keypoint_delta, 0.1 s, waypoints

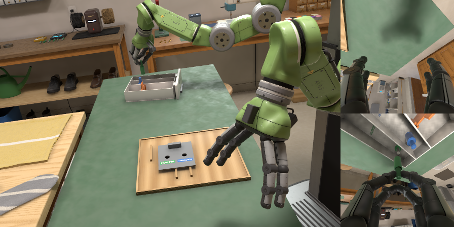R -192 417 1357, -31 87 39, -81 -3 -59, 6, tips 19 -8 145, 18 14 145, -18 4 146, -18 -6 146. L 82 381 447, -42 87 -27, 54 0 -84, 126, tips 18 74 147, 18 -74 147, -18 -75 147, -18 74 147. Base. Camera 551, -6 46 88, 99 13 0

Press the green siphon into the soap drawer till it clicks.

R500509501494500498503500505t500518490i500473486m500471482r500528483 L500500500t500500500i500500500m500500500r500500500 B500500500
